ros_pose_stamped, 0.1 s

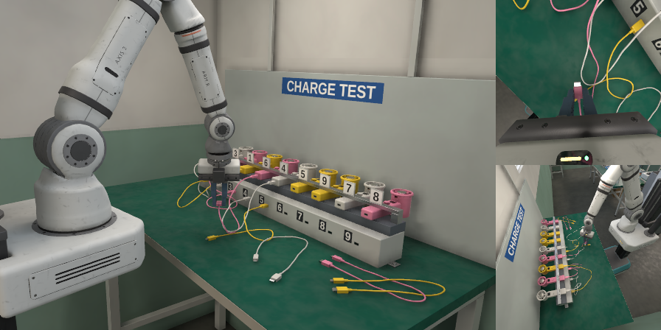R 464 -12 97, 12 12 -98, 71 -71 0, 15. Base. Camera -308 -822 472, 72 66 -23, 68 -73 2
pose: {position: {x: 0.4642, y: -0.0118, z: 0.0973}, orientation: {x: -0.921, y: -0.380, z: -0.081, w: 0.033}}
gripper: {position: 0.0148}
base: {forward: 0.0000, left: 0.0000, turn_left: 0.000}

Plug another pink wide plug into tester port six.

pose: {position: {x: 0.4943, y: -0.0438, z: 0.0941}, orientation: {x: -0.964, y: -0.252, z: -0.081, w: 0.020}}
gripper: {position: 0.0000}
base: {forward: 0.0001, left: 0.0000, turn_left: 0.000}
